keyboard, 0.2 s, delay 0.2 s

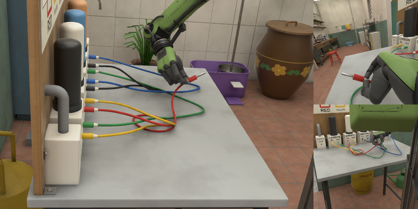R 133 460 1169, 64 68 -35, -33 -17 -93, 0, tips 16 36 106, 19 53 108, 6 45 63, -10 43 55. Base. Camera 1317, 4 41 91, 100 -9 0

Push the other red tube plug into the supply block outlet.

> a20 r7 s38 i2 e1 l1
